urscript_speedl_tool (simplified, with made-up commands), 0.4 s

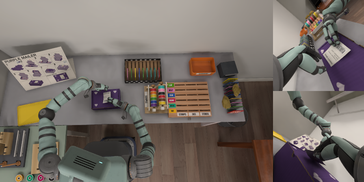R -218 1304 292, -77 56 29, -46 -81 35, 0, tips 13 36 104, 18 44 105, 3 45 105. L -261 1281 370, 0 100 0, -98 0 -17, 26, tips 13 -20 105, 18 -59 105, 4 -58 105. Base. Camera 2206, -1 96 27, 100 1 0

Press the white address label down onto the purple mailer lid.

right: speedl(in_tool([0.000, -0.023, 0.007, 0.09, 0.02, 0.09]), a=5)
right: rq_move(255)
right: set_thumb([0.000, 0.000, 0.000])
right: set_index([0.000, 0.000, 0.000])
right: set_middle([0.000, 0.000, 0.000])
left: speedl(in_tool([0.023, -0.027, 0.041, 0.00, 0.00, 0.00]), a=5)
left: rq_move(171)
left: set_thumb([0.000, 0.000, 0.000])
left: set_index([0.000, 0.000, 0.000])
left: set_middle([0.000, 0.000, 0.000])
set_base([0.000, 0.000, 0.000])
